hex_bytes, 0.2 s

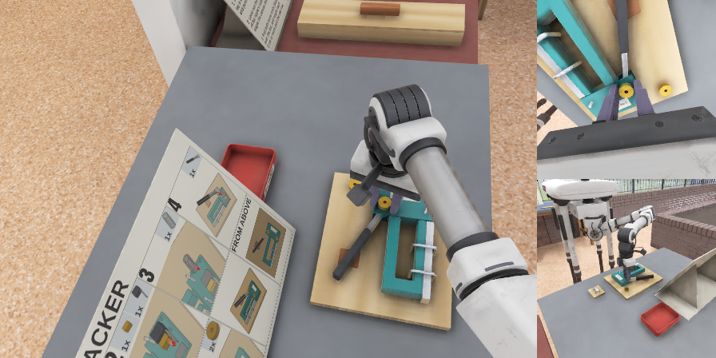R 111 686 396, 0 100 0, -88 0 47, 24. Base. Camera 741, -11 83 55, 99 13 0

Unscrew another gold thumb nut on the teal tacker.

800800800800800800ADB800800800
